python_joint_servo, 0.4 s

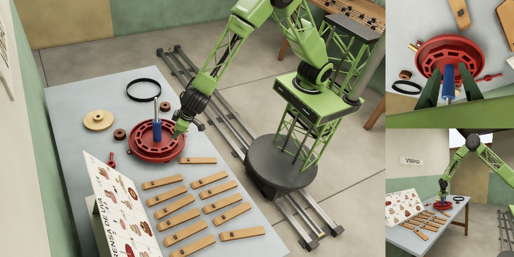R joints -9 42 105 -38 31 79, 883 55 920, 19 -29 -94, 62 78 -11, 39. Torso joints 638. Base. Camera 1268 846 1819, -37 -61 -70, -89 45 7
arm.servo_j([-0.159, 0.726, 1.826, -0.657, 0.536, 1.377])
arm.gripper.move(0.039)
torso.move(0.638)
base.move(0.000, 0.000, 0.000)

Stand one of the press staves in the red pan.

arm.servo_j([-0.141, 0.772, 1.741, -0.126, 0.721, 0.813])
